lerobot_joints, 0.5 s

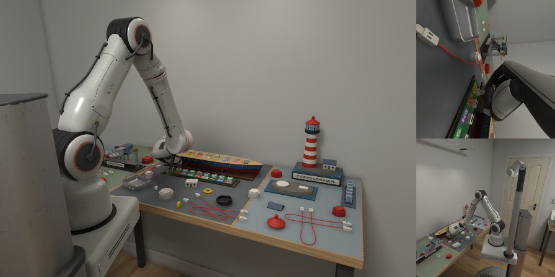R joints 26 33 124 97 58 132, 654 -102 38, 71 -19 -68, 35 93 10, 0, tips 21 53 154, 26 78 156, 10 64 89, -14 60 80, -31 60 72. Torso joints 554. Base. Camera -574 -410 534, 95 11 -29, 11 -99 -2
{"j1.pos": 25.8, "j2.pos": 33.0, "j3.pos": 124.1, "j4.pos": 97.1, "j5.pos": 58.3, "j6.pos": 132.4, "grip.pos": 0, "thumb_x.pos": 21.4, "thumb_y.pos": 53.3, "thumb_z.pos": 153.8, "index_x.pos": 26.0, "index_y.pos": 78.3, "index_z.pos": 156.5, "middle_x.pos": 9.5, "middle_y.pos": 63.9, "middle_z.pos": 89.3, "ring_x.pos": -14.1, "ring_y.pos": 60.1, "ring_z.pos": 79.6, "little_x.pos": -31.0, "little_y.pos": 59.6, "little_z.pos": 72.4, "t1.pos": 554.4, "forward.pos": 0.0, "left.pos": 0.0, "turn_left.pos": 0.0}

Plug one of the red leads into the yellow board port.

{"j1.pos": 25.9, "j2.pos": 32.6, "j3.pos": 124.2, "j4.pos": 96.4, "j5.pos": 57.9, "j6.pos": 132.9, "grip.pos": 3, "thumb_x.pos": 24.6, "thumb_y.pos": 47.0, "thumb_z.pos": 154.2, "index_x.pos": 26.2, "index_y.pos": 86.4, "index_z.pos": 156.2, "middle_x.pos": 9.3, "middle_y.pos": 63.1, "middle_z.pos": 100.8, "ring_x.pos": -13.9, "ring_y.pos": 59.1, "ring_z.pos": 89.4, "little_x.pos": -29.1, "little_y.pos": 54.6, "little_z.pos": 81.4, "t1.pos": 553.7, "forward.pos": 0.0, "left.pos": -0.1, "turn_left.pos": 0.0}
